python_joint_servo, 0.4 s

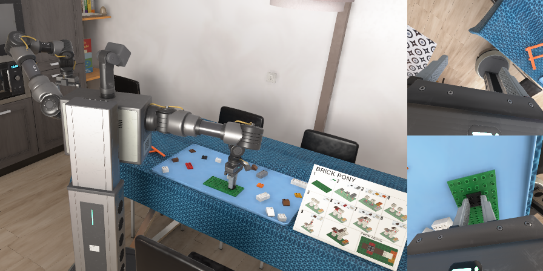R joints 83 107 -105 124 -71 -10 40, 200 -577 36, 0 0 -100, -91 41 0, 25. L joints -31 135 40 115 -72 33 147, 444 389 311, 0 0 -100, 0 -100 0, 110. Torso joints 674. Base. Camera -1428 -602 1025, 91 10 -41, 14 -99 7
right.servo_j([1.452, 1.866, -1.833, 2.167, -1.239, -0.181, 0.692])
right.gripper.move(0.025)
left.servo_j([-0.538, 2.350, 0.694, 2.002, -1.260, 0.579, 2.563])
left.gripper.move(0.110)
torso.move(0.674)
base.move(0.000, 0.000, 0.000)

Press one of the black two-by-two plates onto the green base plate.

right.servo_j([1.443, 1.857, -1.866, 2.147, -1.200, -0.192, 0.674])
right.gripper.move(0.014)
left.servo_j([-0.539, 2.356, 0.697, 2.001, -1.260, 0.582, 2.567])
